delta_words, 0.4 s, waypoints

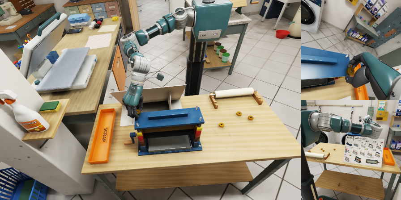R -114 553 475, -1 100 -2, -46 -2 -89, 24, tips 15 28 124, 24 66 125, 6 67 125, -10 40 64, -21 39 58. Base. Camera 1630, -7 71 70, 100 10 0

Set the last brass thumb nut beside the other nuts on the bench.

R right 2 up 33 away 1 tipaway 0 close 15t500504499i499498500m500497499r500500496l500500496 B500500500
